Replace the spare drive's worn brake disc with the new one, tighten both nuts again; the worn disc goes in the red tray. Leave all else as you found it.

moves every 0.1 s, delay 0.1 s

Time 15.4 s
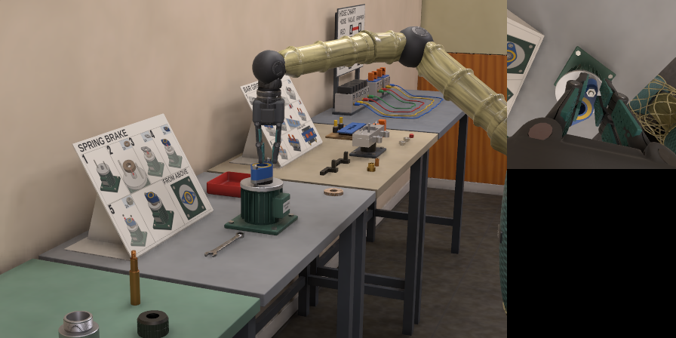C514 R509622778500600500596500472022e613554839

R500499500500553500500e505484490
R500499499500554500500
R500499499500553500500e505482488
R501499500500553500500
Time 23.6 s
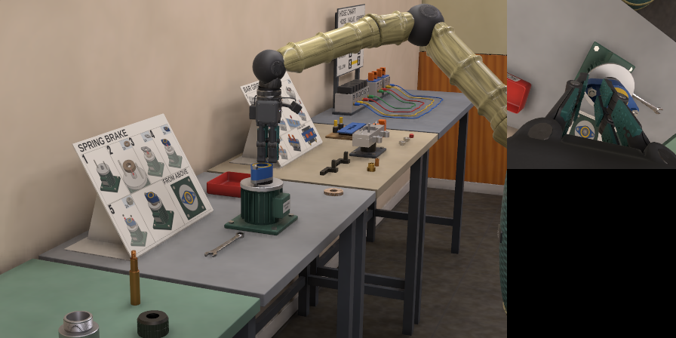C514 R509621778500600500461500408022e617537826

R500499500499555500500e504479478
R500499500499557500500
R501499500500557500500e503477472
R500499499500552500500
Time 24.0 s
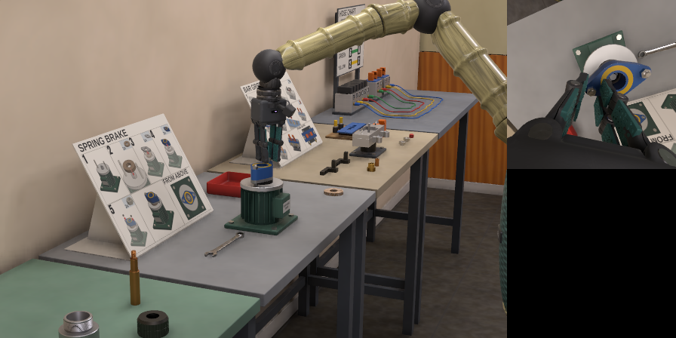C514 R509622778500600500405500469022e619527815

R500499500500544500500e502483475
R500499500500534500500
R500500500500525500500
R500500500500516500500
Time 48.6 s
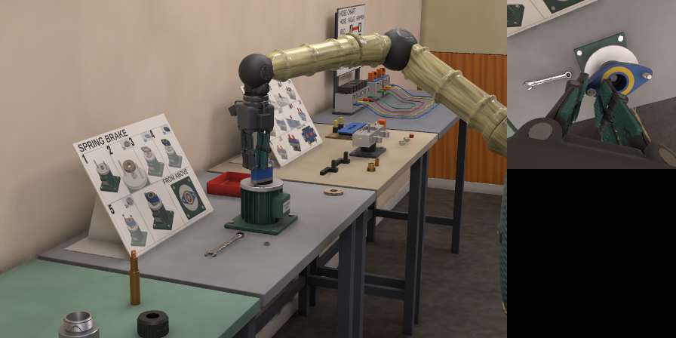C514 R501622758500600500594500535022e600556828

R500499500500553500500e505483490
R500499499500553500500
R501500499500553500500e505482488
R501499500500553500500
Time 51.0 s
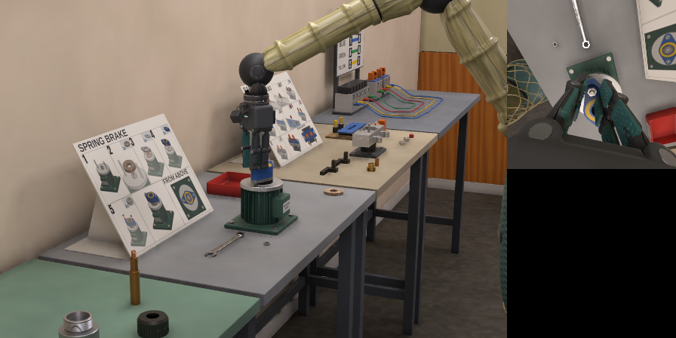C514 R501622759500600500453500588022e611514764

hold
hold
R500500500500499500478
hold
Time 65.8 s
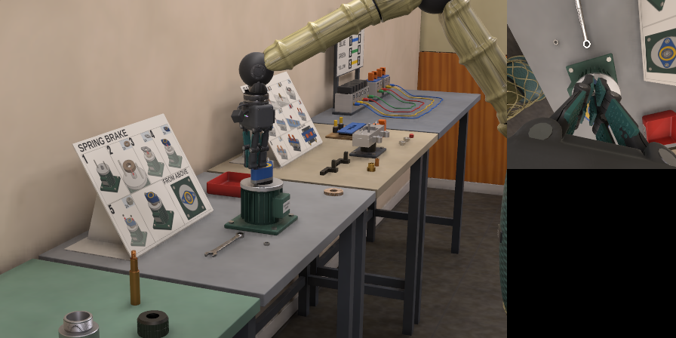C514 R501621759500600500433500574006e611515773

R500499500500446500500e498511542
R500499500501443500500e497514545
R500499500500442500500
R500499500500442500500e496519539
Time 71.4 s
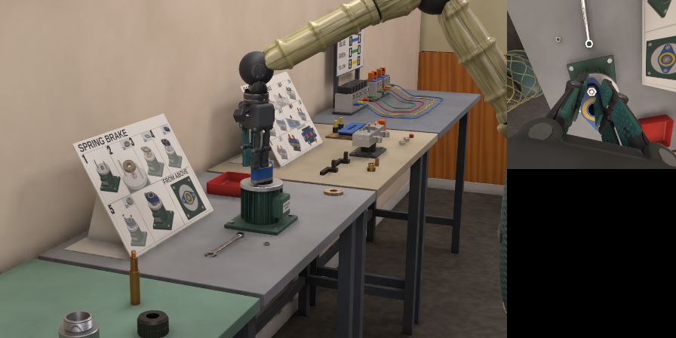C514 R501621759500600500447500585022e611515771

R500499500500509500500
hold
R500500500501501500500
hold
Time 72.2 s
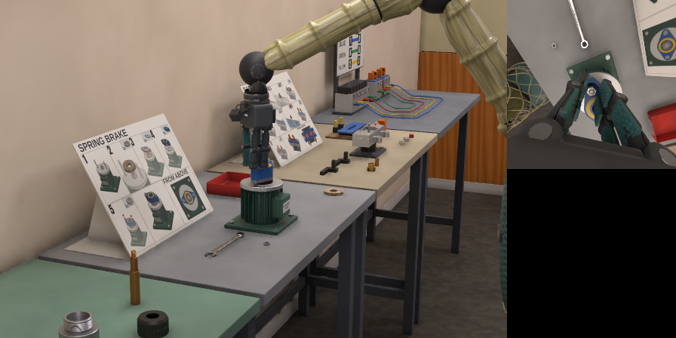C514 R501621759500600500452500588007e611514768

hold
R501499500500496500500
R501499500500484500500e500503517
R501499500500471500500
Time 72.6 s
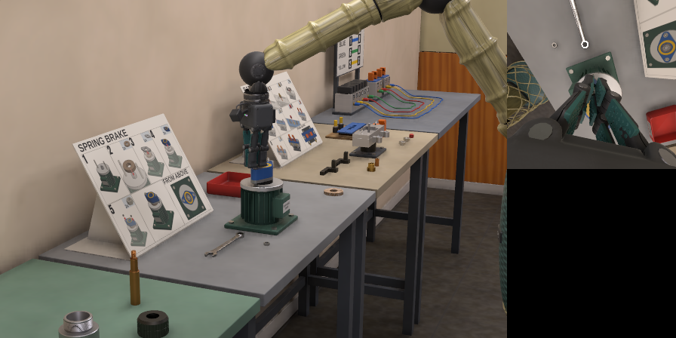C514 R501621759500600500438500579006e611515771

R501499500500457500500
R501499500500448500500e497511540
R501499500500445500500e496515544
R501499500500444500500
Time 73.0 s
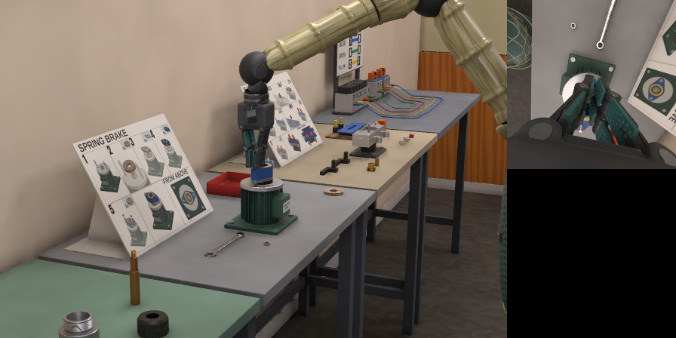C514 R501621759500600500403500524006e611519786

R501499500500444500500e495518538
R501499500501444500500e495520537
R501499500501445500500
R501499500500445500500e494521531
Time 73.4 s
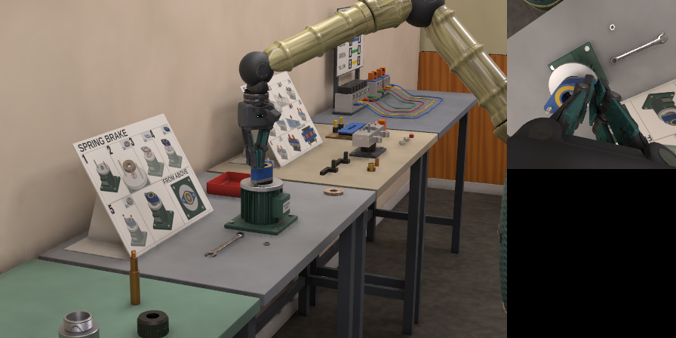C514 R501621759500600500418500443006e609527801

R501499500500445500500
R501499500501445500500e493522527
R501499500501444500500
R501499500500445500500e494522522
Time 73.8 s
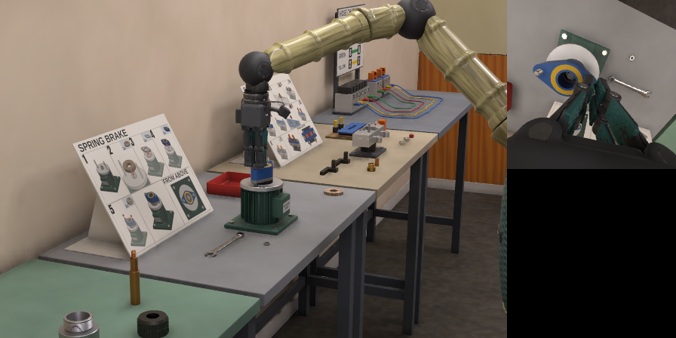C514 R501621759500600500488500401006e606536813

R501499500500445500500
R501499500501445500500e494521518
R501499499501445500500
R501499500500445500500e494520515
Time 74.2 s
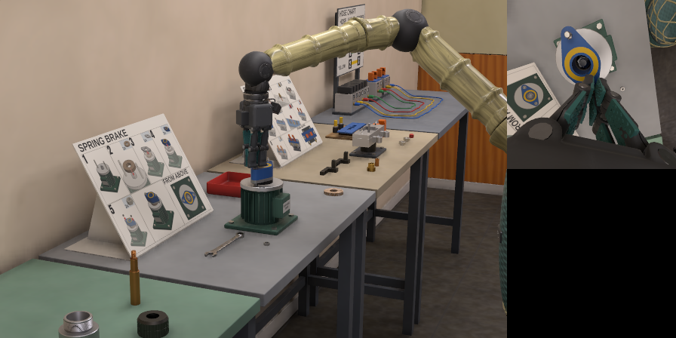C514 R501620759500600500565500424006e603545821

R501499499500445500500
R501499500501446500500e494519512
R501499499501448500500
R501499499500447500500e494518510
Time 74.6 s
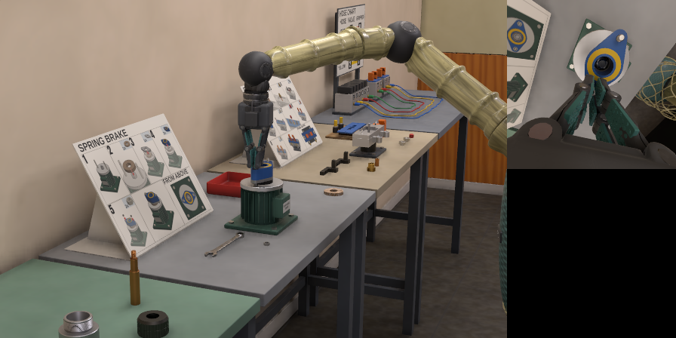C514 R501620759500600500600500496006e601553826

R501499499500447500500
R501500499501448500500e495516508
R500501499501458500500
R500501499500473500500
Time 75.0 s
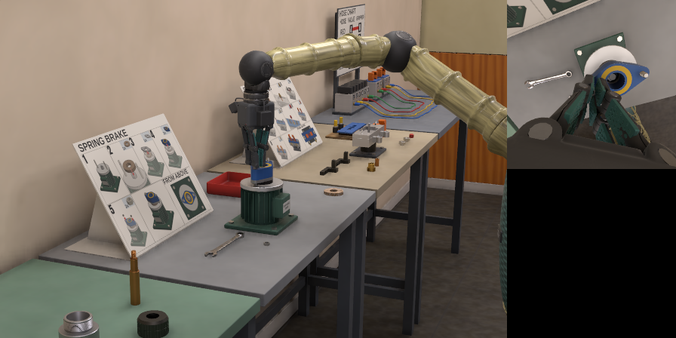C514 R501620759500600500574500568006e599560830

R500498499500486500500
R501497499500495500500
R500495500
R500494500
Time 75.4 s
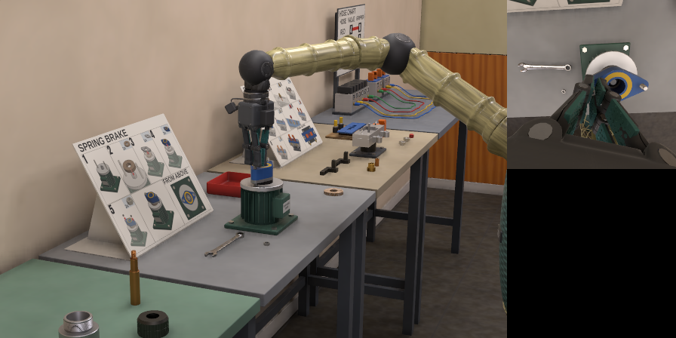C514 R501619759500600500568500574006e599560830

hold
R500498499
hold
hold
R504495501500501500500
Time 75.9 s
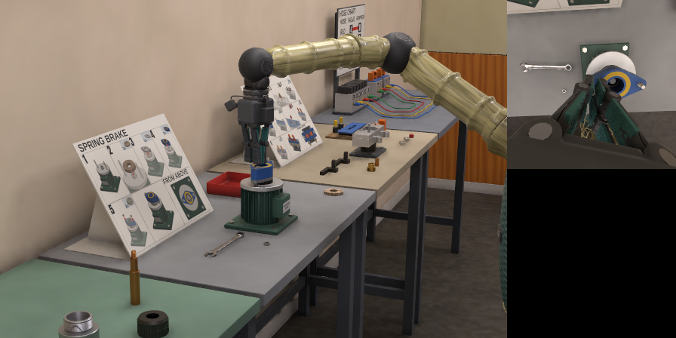C514 R501618758500600500568500573006e599560830

R508490503500503500500e507498506
R519489508500505500500e515497513
R531493513500507500500e525496521
R540496517500508500500e532496527
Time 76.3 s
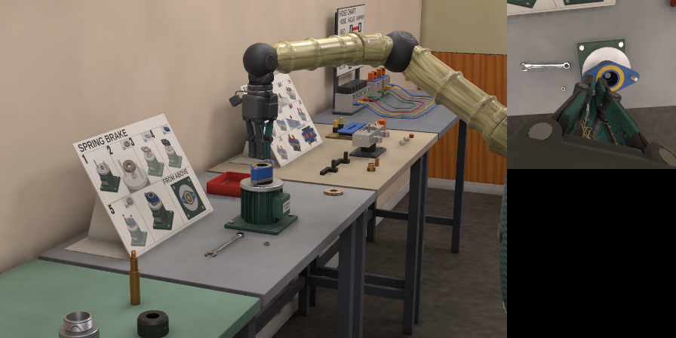C514 R509614762499600500573500568006e605558835

R545497519500509499500e536498529
R547501520499510499500e538500529
R546504519499510499500e538503528
R543511518500510499500e534507526
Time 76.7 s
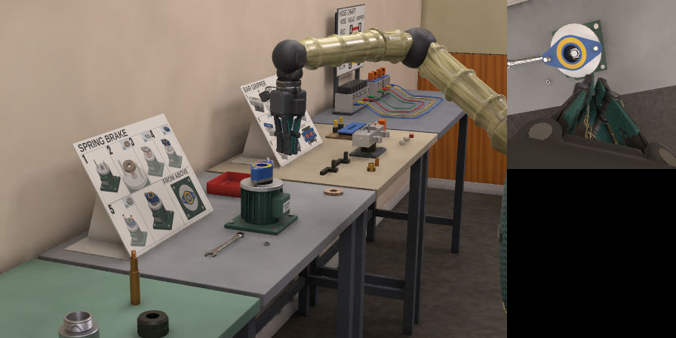C514 R526614770499600500581501559006e622558848

R538522516500511499500
R531532513500511499500
R524541511500512499500
R516546507500511499500e507517513
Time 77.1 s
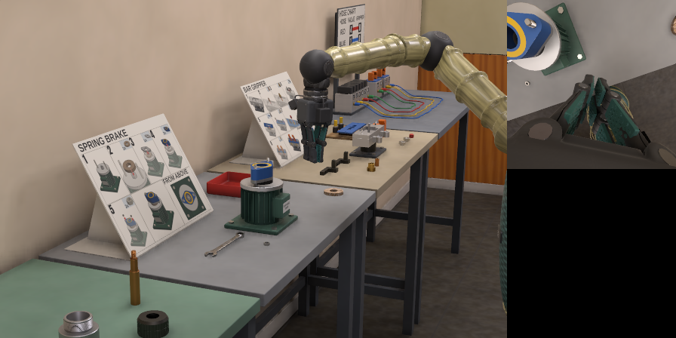C514 R543628777499600500591501542006e633563858

R509548503500510499500e499519510
R504550501500510499500e494517506
R501547500500509500500e493514504
R500539500500506501500e493512502
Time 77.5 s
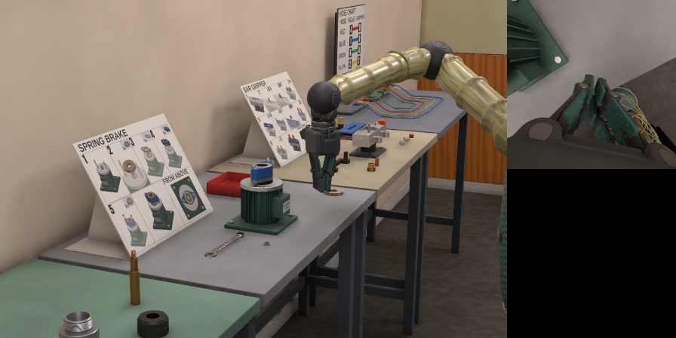C514 R545647778501600500595499530006e631571861

R500531500500504501500e495510502
R500522500e496508501
R501515499
R500511499500500500500
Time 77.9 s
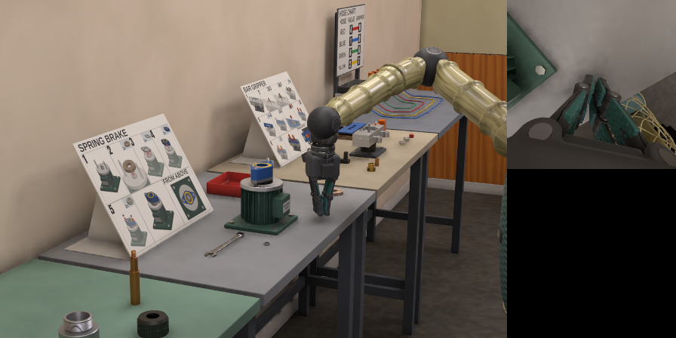C514 R545660778500600500597500525005e629574861

R500508499
R500505500
hold
hold
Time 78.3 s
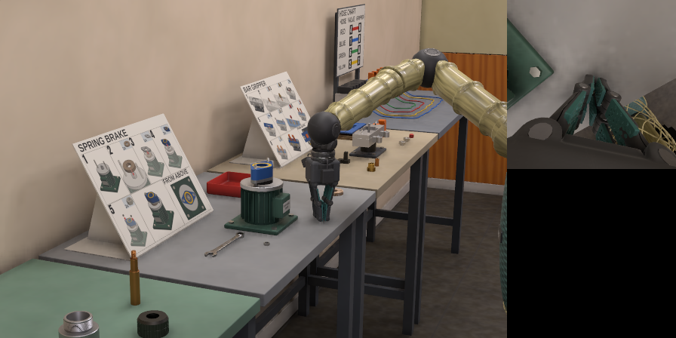C514 R545661778500600500597500525005e628574861

R500503499
R501501499500500500520
R501500499
hold
hold
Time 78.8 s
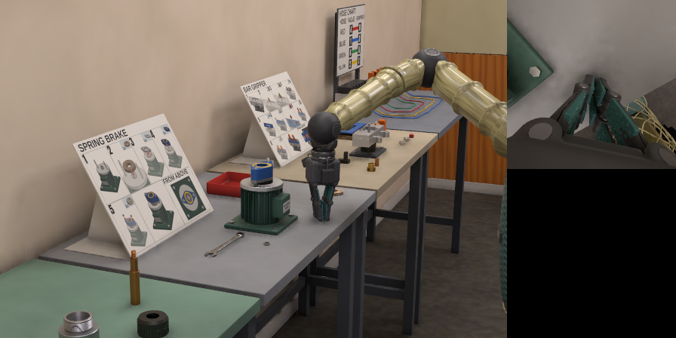C514 R545661778500600500597500525005e629574861

hold
hold
hold
hold
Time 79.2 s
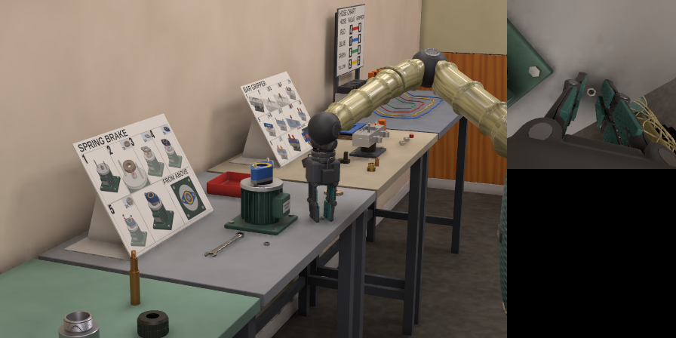C514 R545661778500600500597500525026e628574861

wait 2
R500489500
R500476500500501500506e506493500
R500463499500504500500e508488499
R500453499500507500511e510483497
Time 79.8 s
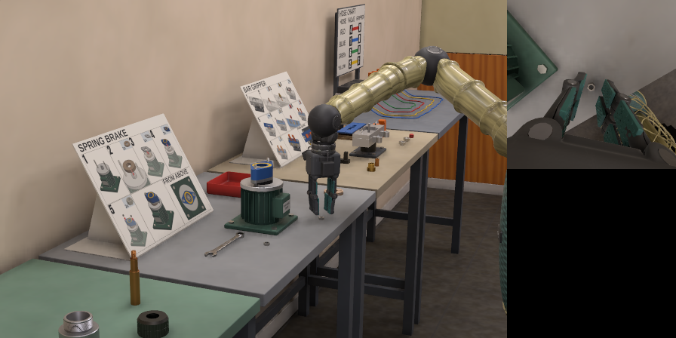C514 R545652778500600500598500522032e631571861

R498447499500511500500e509479494
R496446498500513499509e506478492
R490447496500514499500e500477487
R483451495500514500509e495477484
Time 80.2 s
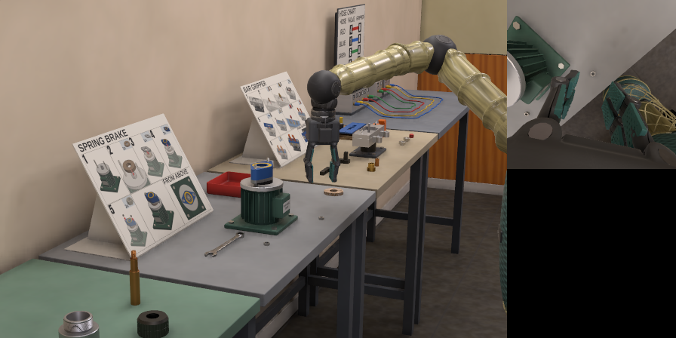C514 R542626777500600499600500501052e634562857

R473458493500515500500e486478479
R465467491501515500507e477479475
R456481489501514500500e469484472
R451492488500513500506e465489470
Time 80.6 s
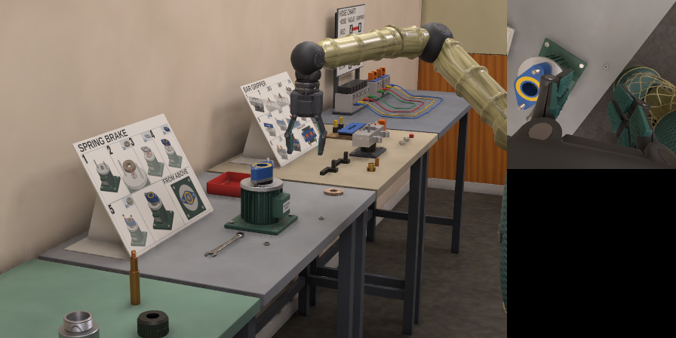C514 R529614774500600500598500481066e625553847

R450499488500512500500e464494469
R452503489500511500504e465498471
R462507491500510501500e472500477
R474510493500508501500e481502485
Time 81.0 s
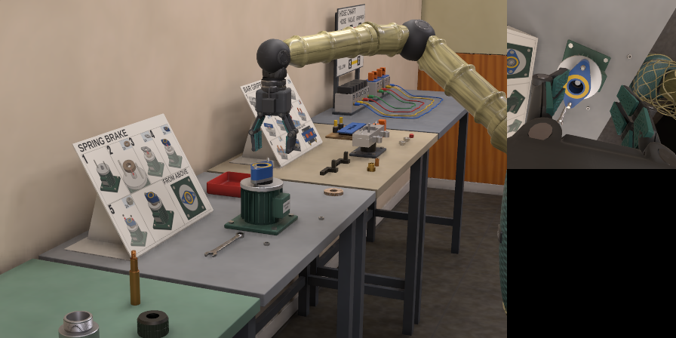C514 R509615769501600500594499465077e610552834

R487516497500505501500e489505494
R495522499e494507501
R499526500e496509504
R500527500500500501496e497509504
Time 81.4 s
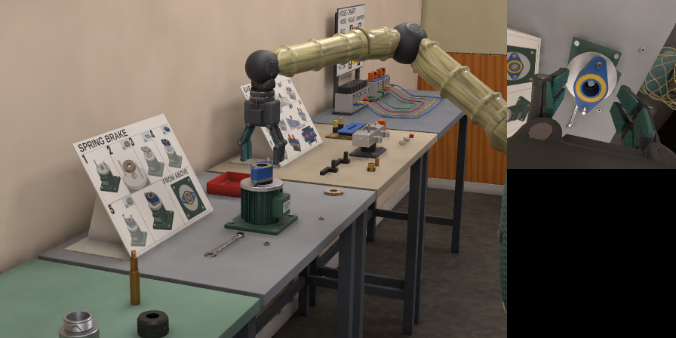C514 R505623768501600500592499461078e606554833

R500523500e497508504
R500515500e498506503
R500507500
hold
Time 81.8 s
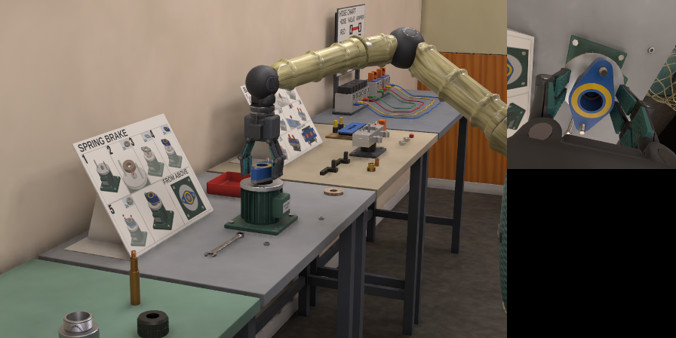C514 R505631768500600500592500461074e605557834

hold
R501500499
R501500499501500500460
R500500500501500500460
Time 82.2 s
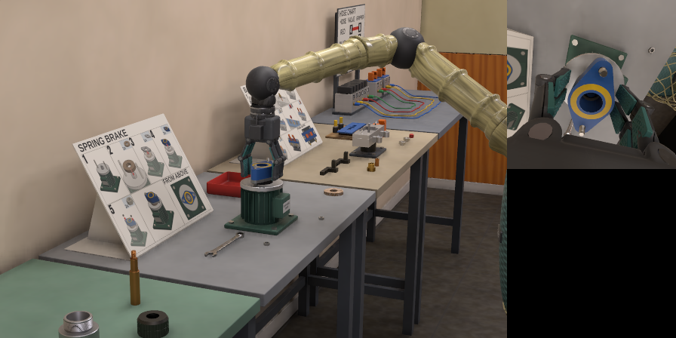C514 R505631768500600500592500461070e605557834

R500500500500500500460
R500500500500500500460
R500500500500500500490
R500500500500500500490
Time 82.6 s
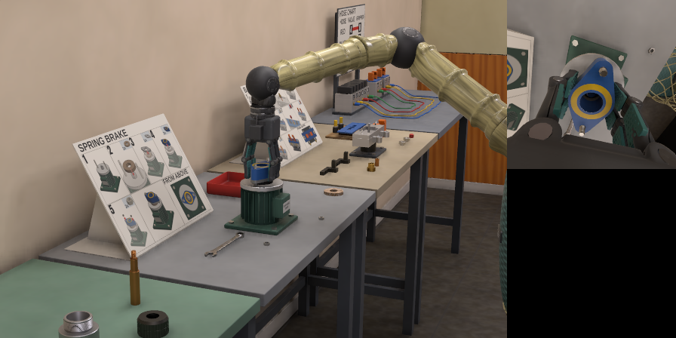C514 R505631768500600500592500461053e605557834

R500500500500500500490
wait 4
R500491500
R500482500
R501472499
R501469499e504492498
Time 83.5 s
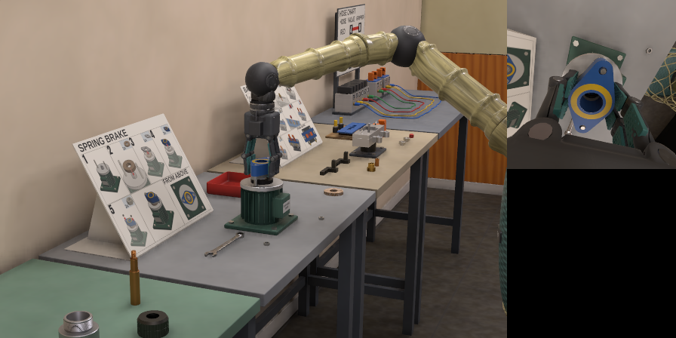C514 R505623768500600500592500461053e606554833

R501470500
R502476502
R508482509
R515487518
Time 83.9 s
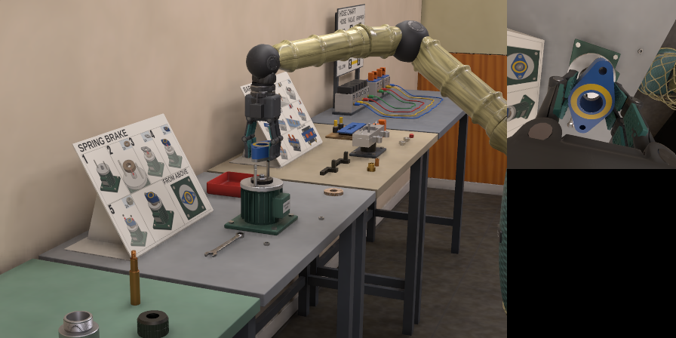C514 R507616770500600500592500461053e609551834

R522491529e525503524
R527494537e531507530
R530497540e534509531
R530500540
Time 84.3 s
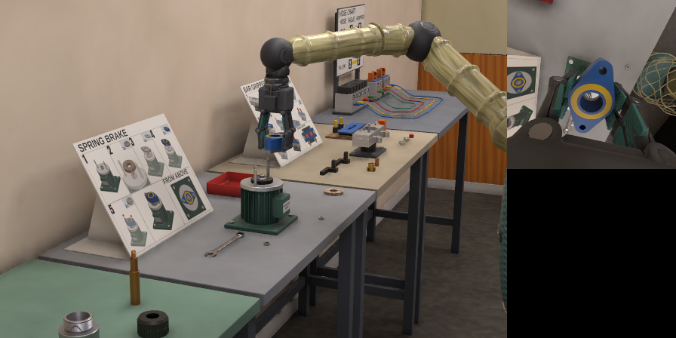C514 R519614788499600500592501461053e622554846

R528508536
R525518533
R520529527e522520523
R516538521
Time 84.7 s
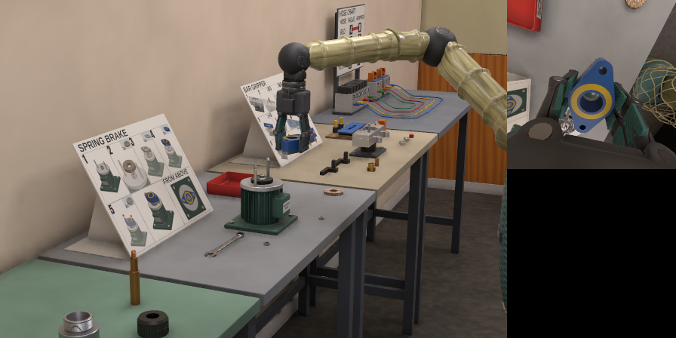C514 R529625801500600500592500461053e634561857

R511544514
R506545508e502519511
R503546502e497519508
R502545500e494517505
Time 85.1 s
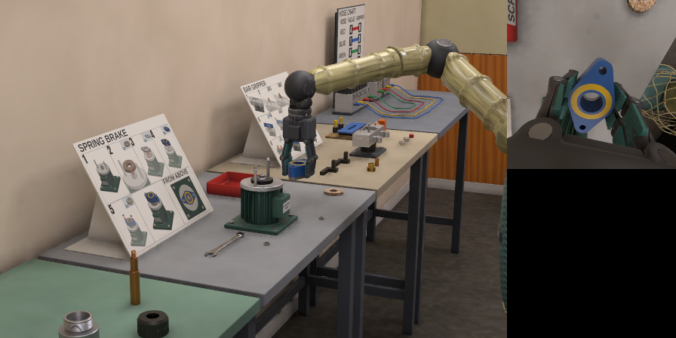C514 R531644805500600500592500461053e636569862

R501538500
R500529499
R500519498
R501512499
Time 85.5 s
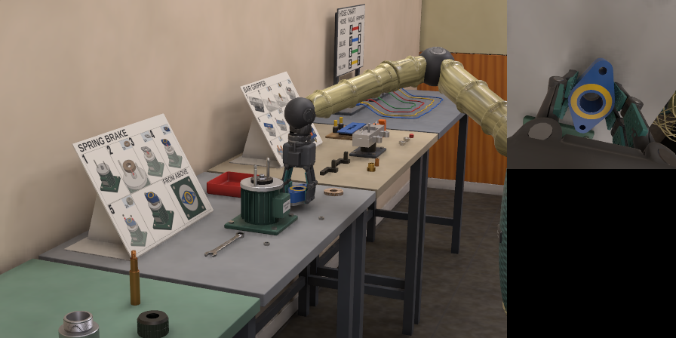C514 R531659805500600500592500461053e633574863

R501508499
R500506499
R500502499
hold
